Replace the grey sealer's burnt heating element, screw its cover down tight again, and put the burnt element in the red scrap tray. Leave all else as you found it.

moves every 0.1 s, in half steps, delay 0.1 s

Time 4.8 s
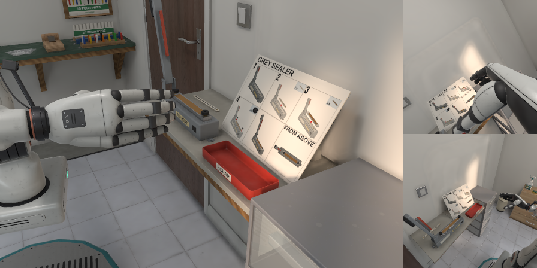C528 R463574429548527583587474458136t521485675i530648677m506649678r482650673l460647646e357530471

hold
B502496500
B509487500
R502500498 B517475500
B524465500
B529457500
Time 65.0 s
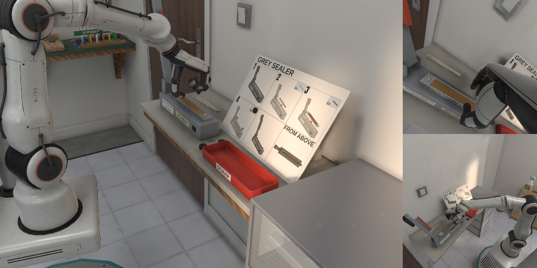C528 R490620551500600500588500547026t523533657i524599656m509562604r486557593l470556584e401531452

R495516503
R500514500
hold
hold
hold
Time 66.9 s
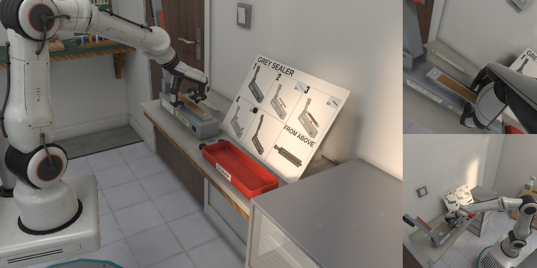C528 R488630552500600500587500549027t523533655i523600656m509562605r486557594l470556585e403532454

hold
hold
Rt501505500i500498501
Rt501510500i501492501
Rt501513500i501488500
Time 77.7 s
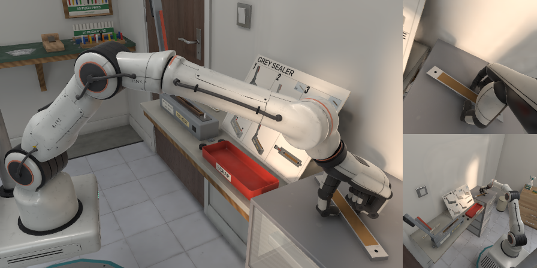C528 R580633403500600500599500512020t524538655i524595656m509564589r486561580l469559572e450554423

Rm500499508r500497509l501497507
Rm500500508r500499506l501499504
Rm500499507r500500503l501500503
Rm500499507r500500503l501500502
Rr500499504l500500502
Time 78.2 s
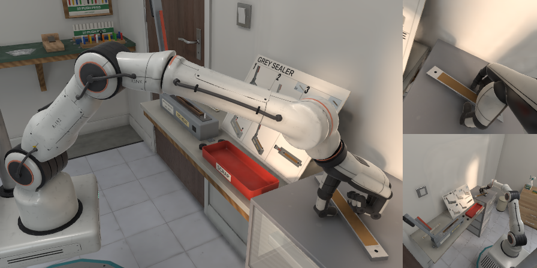C528 R580633403500600500599500512027t523533655i523600656m509562602r486557588l470556579e450554423

Rr500500503l500500502
Rr500500503l500500502
R498494502t501506500i501496500l501500504
R498484502t501511500i501491500
R494470507t500502500i500499500
R485460521t500502499i500498499m500500498r500500499l500500499
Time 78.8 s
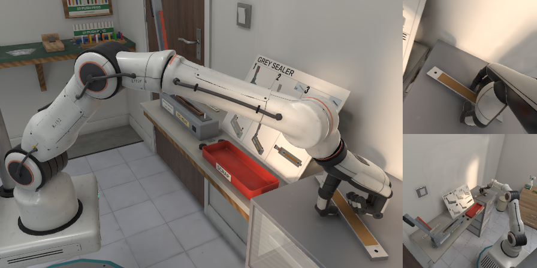C528 R580632403500600500599500512019t524538655i524596656m509562605r486557593l470556584e450553423

R473462541500498500500t500498500i500497500m500500501r500500501l500499500
R457476568500494500500t500502500m500500501r500500501l500499500
R447488585500494500500t500503501i500496501l500500501
R441492592502494502500t500504500i500496500
R441492592502492502500
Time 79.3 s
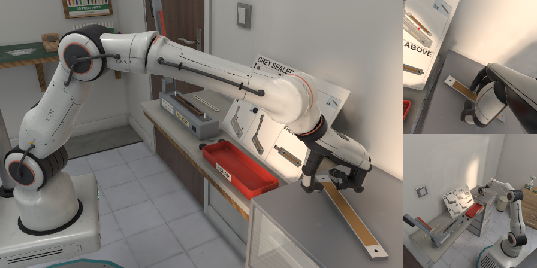C528 R572625417501600500599499515015t524541655i524592657m509562605r486557594l470555585e440545430

R441492592502492502500t500503500
R441492594502492502500t500500499i500498499r500500499l501500499
R441492592502492502500t500498500i500499500l501500500
R441494592502492502500t500499500i500499500
R441494592502492502500t501504499i501496498m500500498r500500498l500500498
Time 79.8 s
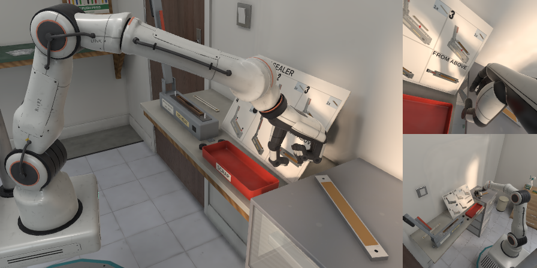C528 R556623442500600501598499522011t524543654i525589656m509562605r486557594l470555585e425536438

R442492590503492503500t500501500i500499500m499500500r499500500l500501500
R442492590503492503500t500503499i500497499m500500499r500500499l500500499
R444492590502492502500t500500501i500501501m500500501r500500501l500500501
R443492592502494502500
R441492592503494503500
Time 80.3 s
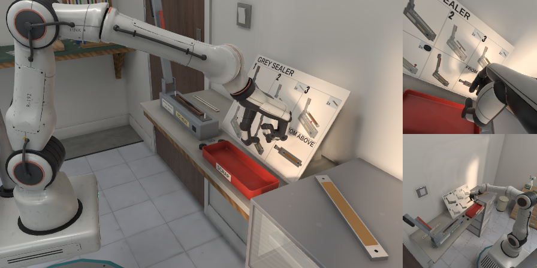C528 R541622467500600501596500529008t524545654i525587656m509562604r486557593l470556584e411532442

R441494592504492501500
R441494592502492500500
R442492590502492502500
R442492590503492503500
R441494592503492503500
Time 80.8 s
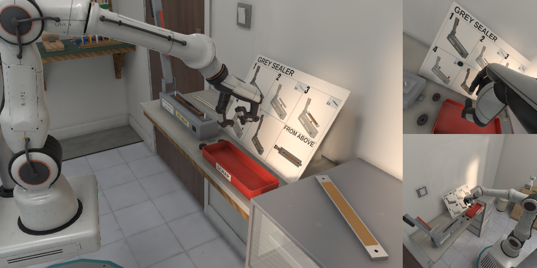C528 R525621493500600502594500535008t524545655i525588657m509562605r486557593l469556585e401531444

R441494592503492503500
R441494592503492503500
R442494590502492502500
R442494590502492500500
R441494592504492501500
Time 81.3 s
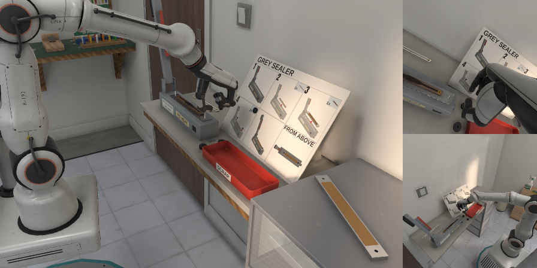C528 R509619518499600503591500541008t524545655i525588657m509562605r486557593l469556585e398530444

R439492591503492503500
R439492591503492503500
R442494590504492501500
R447502583502494502500
R458514565502496502500
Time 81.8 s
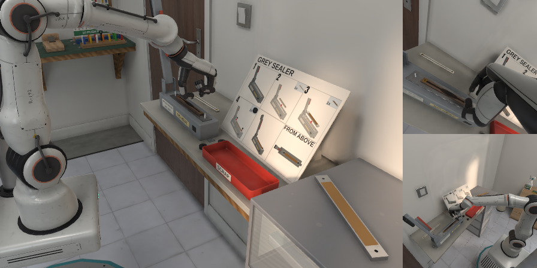C528 R494618543499600504588499547009t524545655i525588657m509562605r486557593l469556585e399531448

R470528543
R486532519504498501500
R497526503
R501512496
hold
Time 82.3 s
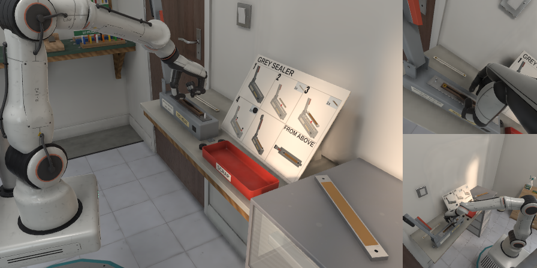C528 R487624554498600504587500549009t524545655i525588657m509562605r486557593l469556585e402532452

hold
hold
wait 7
R501500494
hold
R501498496
